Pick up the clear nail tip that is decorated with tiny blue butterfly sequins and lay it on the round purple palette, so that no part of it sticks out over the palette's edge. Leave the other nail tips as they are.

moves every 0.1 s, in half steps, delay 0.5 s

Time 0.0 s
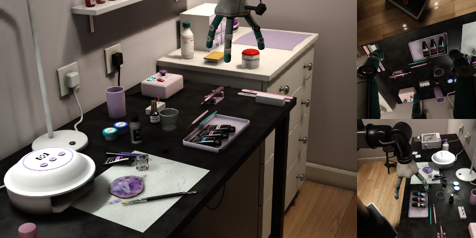C523 R533592574500600500403500474142t500418647i571541647m429541647e553531559

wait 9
R497500497
R484500482500502500500t500504500i497498500m503498500
R469500462t500507500i494497500m506497500
R457500446499504502500t500510500i492495500m508495500
R449500439499504504500t500510500i491495500m509495500
R443500434499506504500t500509500i491495500m509495500
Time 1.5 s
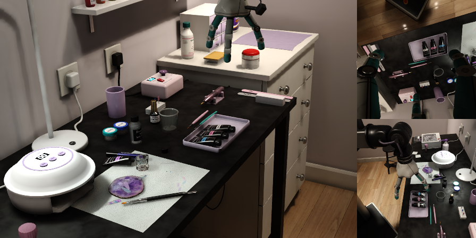C523 R533592574500600500403500474142t500418647i571541647m429541647e553531559

R441500427t500506500i491495500m509495500
R436500424499506502500t500505500i491495500m509495500
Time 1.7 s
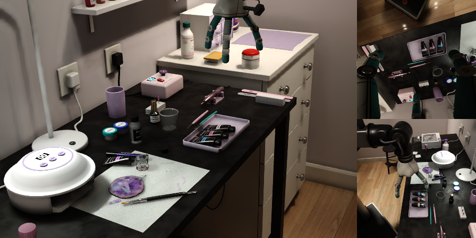C523 R531592572500600500403500475142t500421647i569540647m431540647e552531558

R432500420497506503500t500505500i491495500m509495500
R431500417499506504500t500507500i491495500m509495500
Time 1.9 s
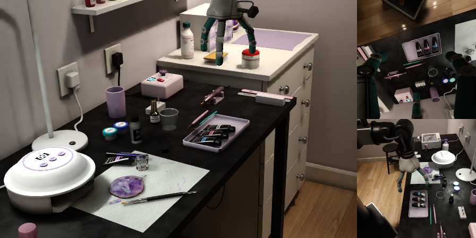C523 R526592566500600499403500476130t500427647i563536647m437536647e548531554

R430500416499506504500t500507500i491495500m509495500
R430500416497506503500t500508500i490494500m510494500
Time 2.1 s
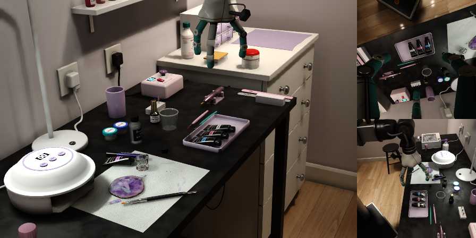C523 R520592559498600500403498478117t500433647i558533647m442533647e544531548

R428500414497506503500t500508499i490494496m510494496
R430500416497506503500t500508499i490494492m510494492
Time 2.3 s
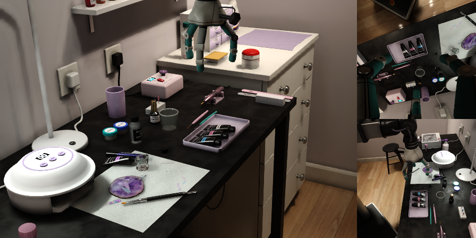C523 R513592551498600499402498480107t500436647i552530647m448530647e539531542

R433500418497506503500t500508500i491494489m509494489
R435500422497506503500t500509498i491495489m509495489
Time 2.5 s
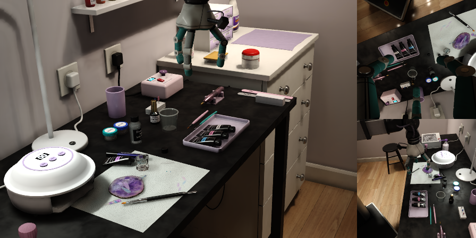C523 R506592543497600500402497482096t500440647i547527647m453527647e533531535

R438500425499506504500t500510494i491495493m509495493
R441500430499506504500t500510490i491495497m509495497
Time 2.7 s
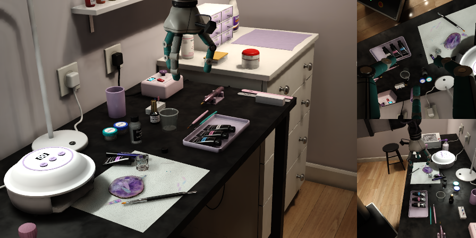C523 R498592534496600499401496484083t500445647i541524647m459524647e526531528

R446500437t500510489i492495499m508495499
R452498445499504502500t500510492i495497500m505497500
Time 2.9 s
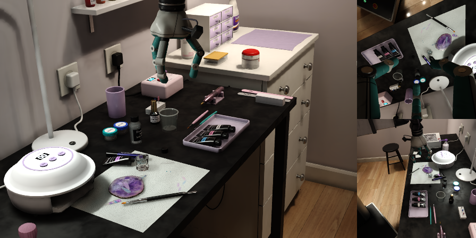C523 R491592525495600499401495486069t500450646i534519641m466519641e520531521

R462498452t500509496i497498500m503498500
R479498472499502502500t500507499
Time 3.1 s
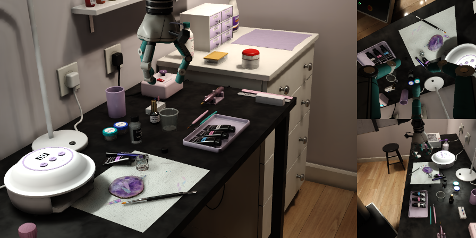C523 R484592517494600498401494488056t500456645i528516634m472516634e514531515

R492500491t500506500
Rt500505500
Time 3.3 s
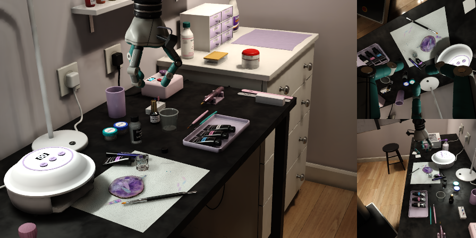C523 R478592510493600499401493491044t500463638i523513633m477513633e509531509

Rt500503499i498499499m502499499
R500502500t500501500i499500500m501500500
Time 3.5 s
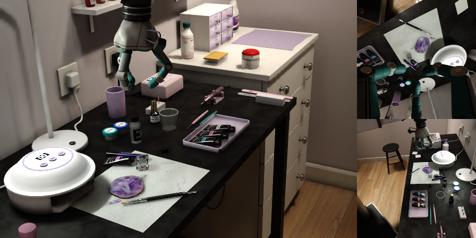C523 R473592505492600498401492492034t500470633i520511633m480511633e504531504

R500508500t500501500
R500518500e502518501
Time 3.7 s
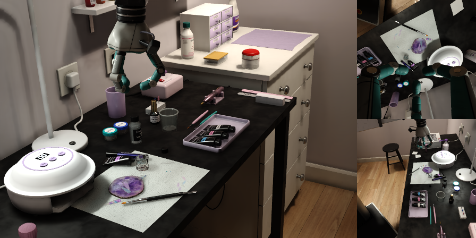C523 R471592502492600498401492492030t500474633i519511633m481511633e501530501

R500530500i501500500e502530501
R500544500e499540502
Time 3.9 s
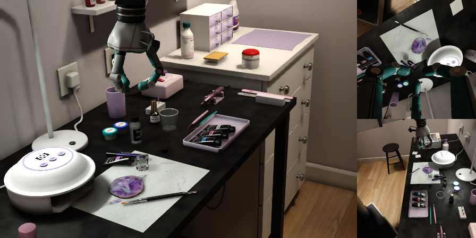C523 R471592502492600498401492492028t500477633i519511633m481511633e501530501

R500554500e499546502
R500562500e499548502
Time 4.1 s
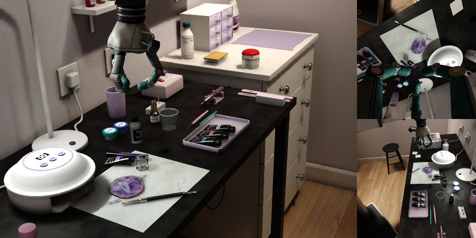C523 R471592502492600498401492492026t500478633i518510633m482510632e501531501

R502562501e499546502
R502558501e500546500
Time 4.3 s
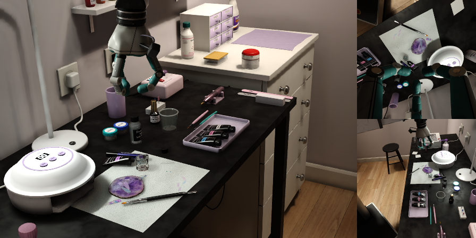C523 R471594502492600498401492492026t500478633i518511633m482511633e501532501

R500560500e500546500
R500558500e500546500
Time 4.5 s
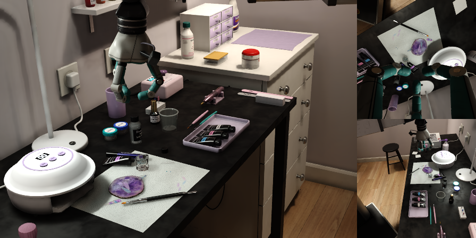C523 R471599502492600498401492492026t500479633i519510633m482511633e501536501

R500560500e500546500
R500560500e500546500
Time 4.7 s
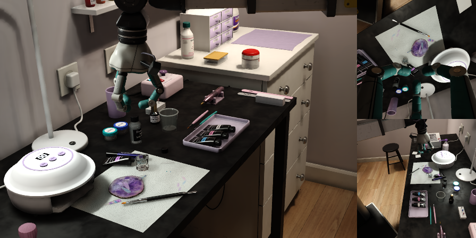C523 R471604502492600498401492492026t500479633i519510633m482511633e501541501

R500558500e500546500
R500558500e500546500
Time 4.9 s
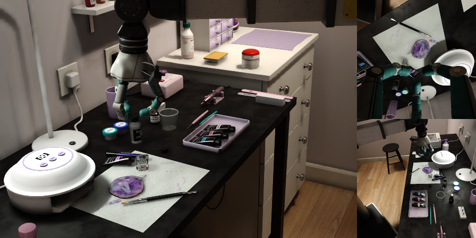C523 R471609502492600498401492492026t500479633i519510633m482511633e501546501

R500558500e502546501
R500556500e502546501
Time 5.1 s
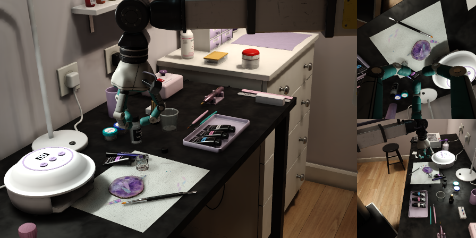C523 R471614502492600498401492492026t500479633i519510633m482511633e501551501

R500548500e502546501
R502534501e503534503
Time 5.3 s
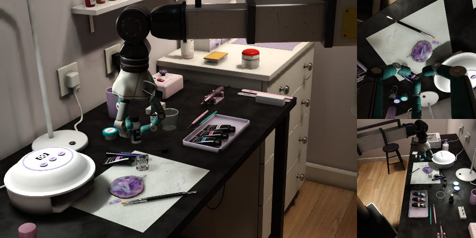C523 R471619502492600498401492492026t500479633i519510633m482511633e501556501

hold
R500500500
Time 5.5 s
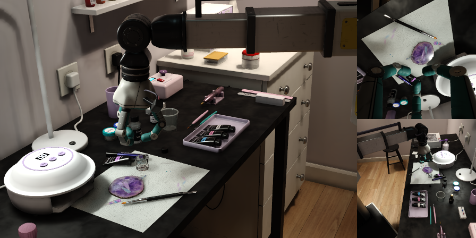C523 R471624502492600498401492492026t500479633i519510633m482511633e501561501

hold
hold
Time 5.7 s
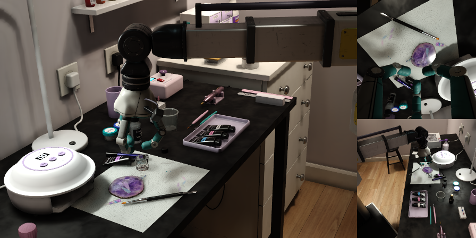C523 R471629502492600498401492492026t500479633i519510633m482511633e501566501

hold
R503500503
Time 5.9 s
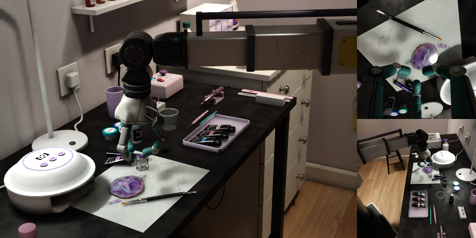C523 R471632502492600498401492492026t500479633i519510633m482511633e501571501

R506500505
R505500507
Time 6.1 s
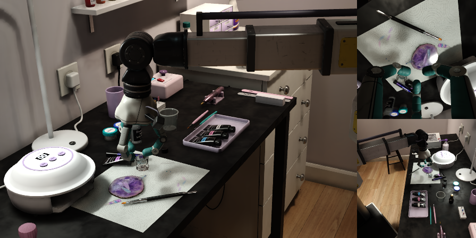C523 R471632502492600498401492492026t500479633i519510633m482511633e501571501

hold
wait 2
R501502498
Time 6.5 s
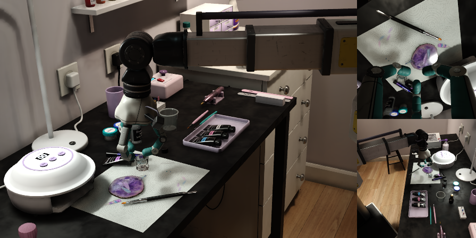C523 R471632503492600498401492492026t500479633i519510633m482511633e501571501

R500510500e500510500
R500526500e499526502
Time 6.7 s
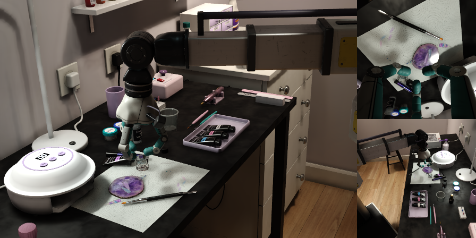C523 R472632503492600498401492492026t500479633i519510633m482511633e502571502

R500544500e499540502
R500556500e499548502
R500560500e497548500
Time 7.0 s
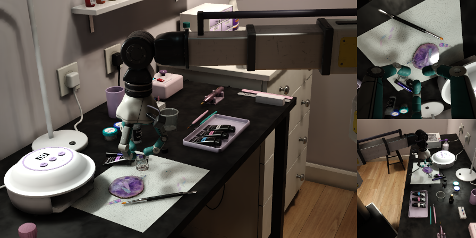C523 R472632503492600498401492492026t500479633i519510633m482511633e502571502

R500558500e499546502
R500552500e502546501
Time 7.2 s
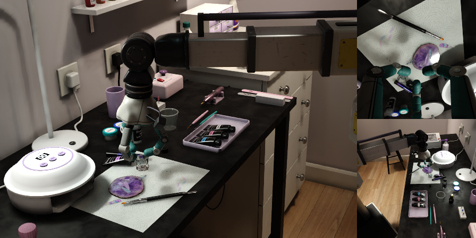C523 R472633503492600498401492492026t500479633i519510633m482511633e502571502

R500536500e502538501
hold
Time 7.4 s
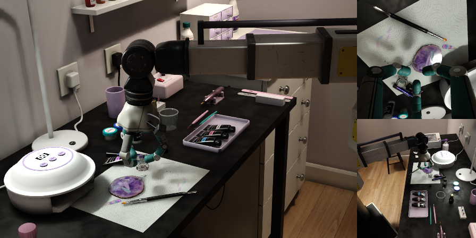C523 R472638503492600498401492492026t500479633i519510633m482511633e502575502

hold
hold
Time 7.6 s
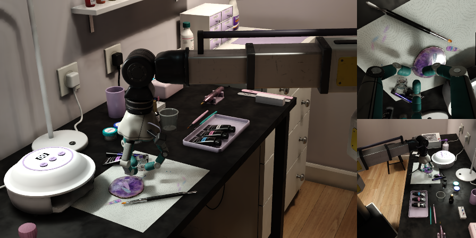C523 R472643503492600498401492492026t500479633i519510633m482511633e502581502

hold
hold
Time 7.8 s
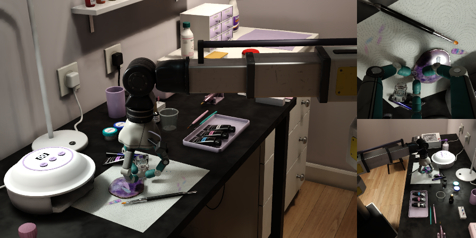C523 R472648503492600498401492492026t500479633i519510633m482511633e502586502

Rt500503500i497499500m503498500
Rt500505500i495498500m504497500
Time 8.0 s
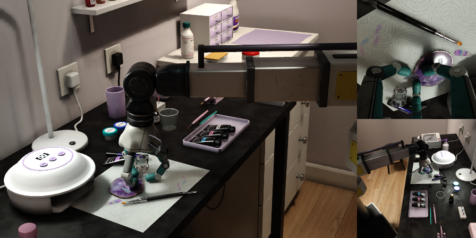C523 R472649503492600498401492492026t500479633i519510633m482511633e502588502

Rt500505500m504497500
Rt500504500i496497500m505497500
Rt500504500i496497500
Rt500500499i499499499m501499499
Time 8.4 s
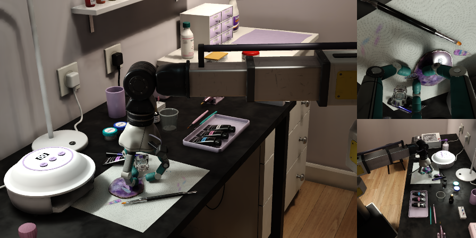C523 R472649503492600498401492492026t500479633i519510633m482511633e502588502

Rt500502499i497498498m503498498
Rt500502500i499499500m501500500
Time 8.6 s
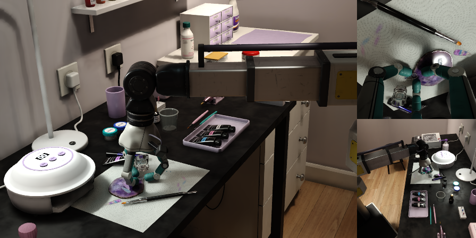C523 R472649503492600498401492492020t500482633i516509633m485509633e502588502

Rt500501500i498499499m502499499
Rt500501499i498499499m502499499
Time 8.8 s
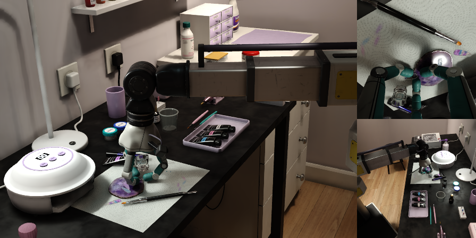C523 R472649503492600498401492492014t500485633i514508633m487507633e502588502

Rt500501499i497499499m503498499
hold
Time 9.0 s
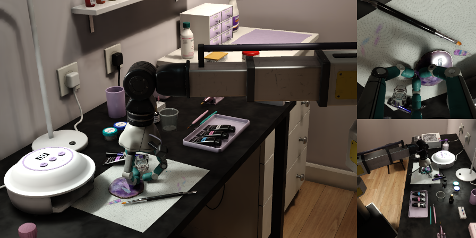C523 R472649503492600498401492492012t500485632i512507632m488506632e502588502

hold
Rt500502499
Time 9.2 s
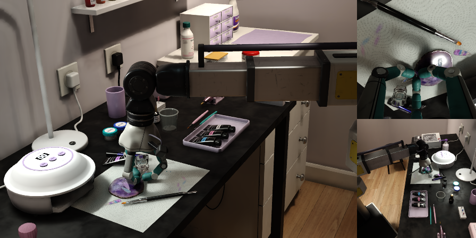C523 R472649503492600498401492492009t500487632i511506632m489506632e502588502

hold
R500496500
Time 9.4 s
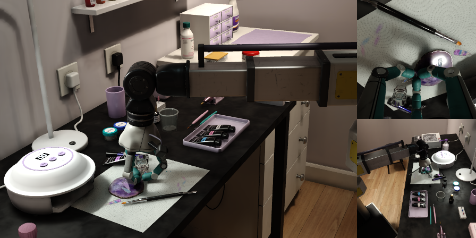C523 R472649503492600498401492492008t500486632i510506631m490506632e502588502

R500484500e500484503
R500470500m501498499e500470503
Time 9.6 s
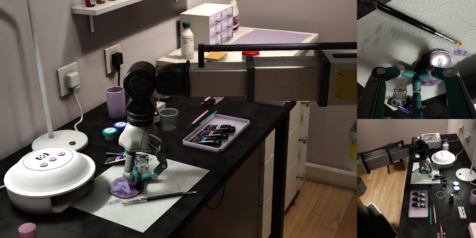C523 R472649503492600498401492492007t500486632i509505631m491506632e502588502

R500462500t500501500i501500501e500464503
R500470500e502470501
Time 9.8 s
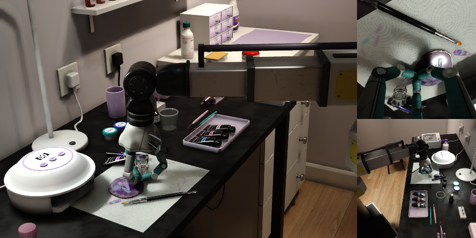C523 R472649503492600498401492492007t500486632i508505631m491506632e502588502

R500484500m500498499e502486501
hold
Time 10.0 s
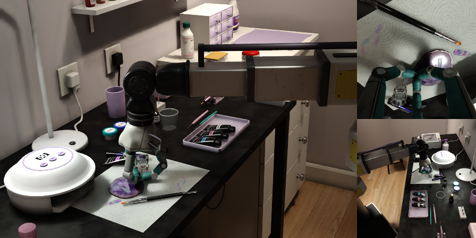C523 R472648503492600498401492492007t500487632i508505631m491506632e502587502

Rm500499500
Ri501501500
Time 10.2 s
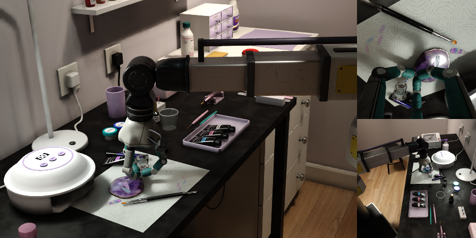C523 R472645503492600498401492492007t500487632i508505631m491506632e502585502

hold
R501500498500498500500
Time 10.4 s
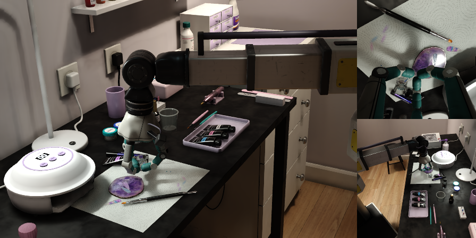C523 R472642503492600498401492492007t500486633i509505632m491506632e502581502

R500500497500488500500
R499500494501478498500
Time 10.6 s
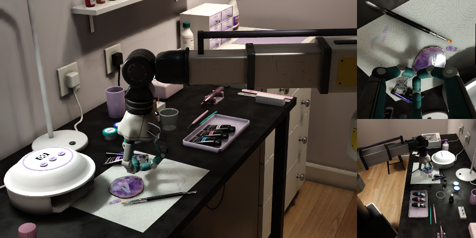C523 R472642503492600498401492492007t500486633i509505632m491506632e502581502

R499500494503468497500
R499502492504462495500
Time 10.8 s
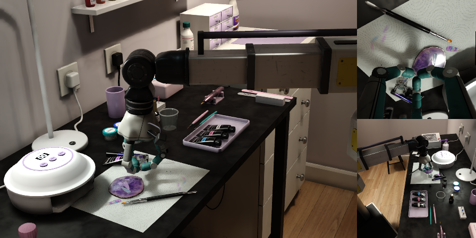C523 R472642503492600498401492492008t500486633i509505632m490506632e502581502

R499500492504458495500
R498500490504456495500
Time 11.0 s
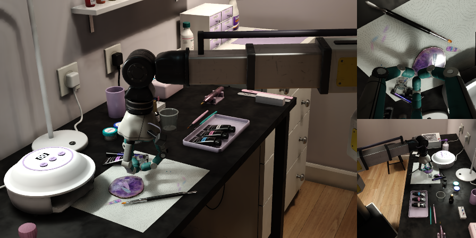C523 R472642503492600498401492491008t500486633i510506632m490506632e502581502

R499500492503456497500
R499502489503456497500
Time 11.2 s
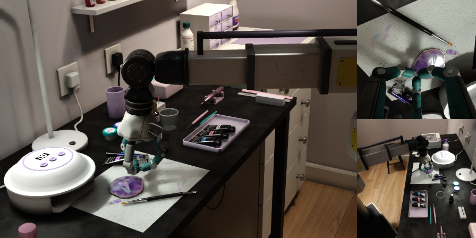C523 R472642502493600498402492482008t500486633i510506632m490506632e501581501

R500500490503458497500
R499500492503462497500
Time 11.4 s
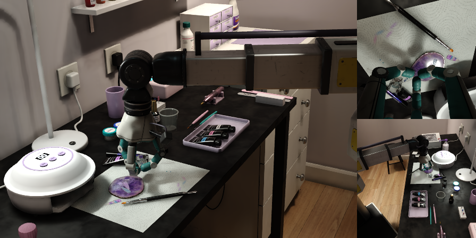C523 R472642502495600498405494468008t500486633i510506632m490506632e500581501

R498500493501466496500
R498500493501472496500
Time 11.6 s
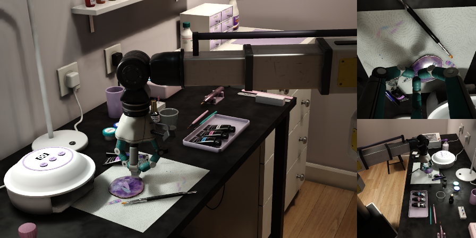C523 R471642501496600499412496453008t500486633i510506632m490506632e499581500

hold
R500500500500496500500
